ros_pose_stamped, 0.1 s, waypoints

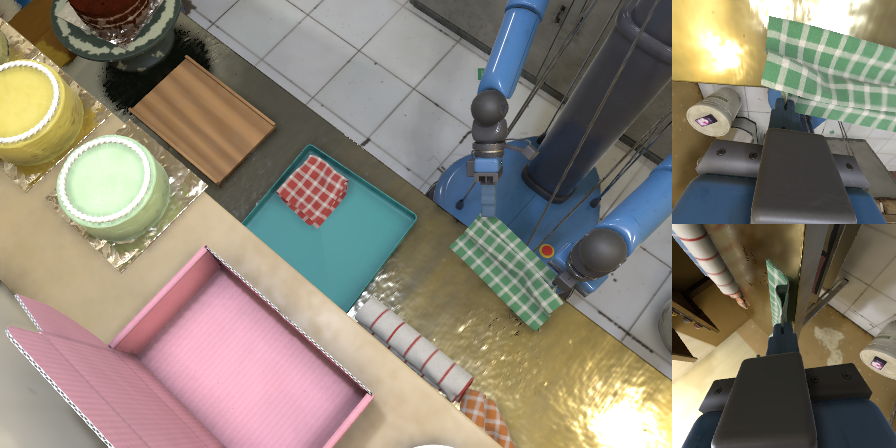R 358 -26 884, 58 59 -56, -61 -13 -78, 2. L 383 184 890, 1 1 -100, -8 -100 -1, 2. Base. Camera 864 76 2078, -20 -26 -94, -68 73 -5
right_pose: {position: {x: 0.3584, y: -0.0260, z: 0.8843}, orientation: {x: -0.744, y: 0.473, z: -0.098, w: 0.461}}
right_gripper: {position: 0.0019}
left_pose: {position: {x: 0.3833, y: 0.1838, z: 0.8896}, orientation: {x: -0.999, y: 0.040, z: -0.003, w: 0.004}}
left_gripper: {position: 0.0023}
base: {forward: 0.0000, left: 0.0000, turn_left: 0.000}

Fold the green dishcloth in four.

right_pose: {position: {x: 0.3520, y: -0.0265, z: 0.9270}, orientation: {x: -0.726, y: 0.567, z: -0.005, w: 0.389}}
right_gripper: {position: 0.0005}
left_pose: {position: {x: 0.3698, y: 0.1847, z: 0.9357}, orientation: {x: -0.999, y: 0.030, z: -0.034, w: 0.003}}
left_gripper: {position: 0.0012}
base: {forward: 0.0000, left: -0.0004, turn_left: 0.000}
